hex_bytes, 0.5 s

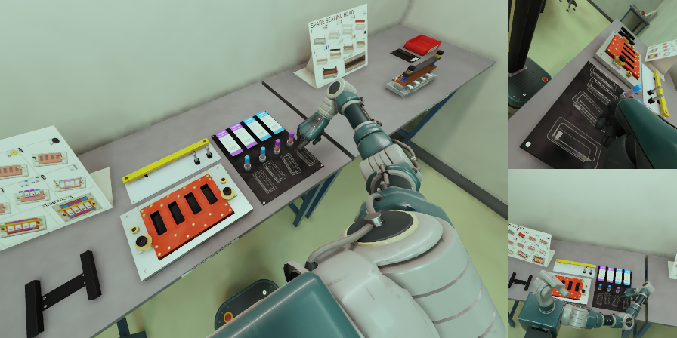R 208 602 499, 0 100 0, -82 0 -57, 29, tips 16 16 107, 16 77 108, 6 43 75, -10 40 66, -21 39 60. Base. Head -30 56. Camera 1541, 0 83 55, 100 0 0

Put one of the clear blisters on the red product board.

86F86099D7FE8057E1B2B800800800800800800800800800800800800800800800800800800800800
